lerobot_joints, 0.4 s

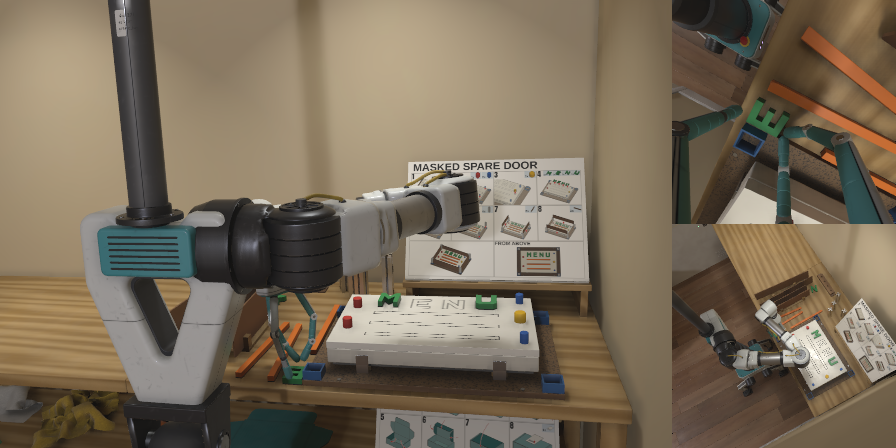R joints 91 32 -96 140 87 -99 108, 365 -78 33, 0 -21 -98, 100 0 0, 43, tips 0 -70 200, 6 3 199, -6 3 200. Torso joints 315. Base. Camera -780 -455 609, 94 23 -25, 22 -97 -6
{"j1.pos": 91.3, "j2.pos": 32.5, "j3.pos": -96.1, "j4.pos": 140.3, "j5.pos": 87.0, "j6.pos": -98.5, "j7.pos": 108.4, "grip.pos": 25, "thumb_x.pos": 0.0, "thumb_y.pos": -69.8, "thumb_z.pos": 199.8, "index_x.pos": 5.9, "index_y.pos": 2.8, "index_z.pos": 199.4, "middle_x.pos": -6.4, "middle_y.pos": 3.3, "middle_z.pos": 199.7, "t1.pos": 315.3, "forward.pos": 0.0, "left.pos": 0.0, "turn_left.pos": 0.0}

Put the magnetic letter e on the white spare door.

{"j1.pos": 89.3, "j2.pos": 32.2, "j3.pos": -98.3, "j4.pos": 139.9, "j5.pos": 83.2, "j6.pos": -97.9, "j7.pos": 108.6, "grip.pos": 24, "thumb_x.pos": 0.0, "thumb_y.pos": -69.8, "thumb_z.pos": 199.9, "index_x.pos": 5.7, "index_y.pos": 2.8, "index_z.pos": 199.3, "middle_x.pos": -5.9, "middle_y.pos": 3.0, "middle_z.pos": 199.6, "t1.pos": 315.3, "forward.pos": 0.0, "left.pos": 0.1, "turn_left.pos": 0.0}
